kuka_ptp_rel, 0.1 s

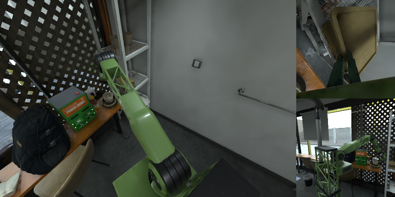R joints 3 70 70 116 -43 -151, 1104 -205 127, 21 -62 -76, 23 -72 65, 12. Torso joints 816. Base. Camera 6 147 989, 57 -41 -71, -59 -81 0

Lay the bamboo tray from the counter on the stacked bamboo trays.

PTP_REL {A1 -0.05, A2 0.22, A3 0.11, A4 -0.38, A5 0.01, A6 0.50}
GRIP(0.0)
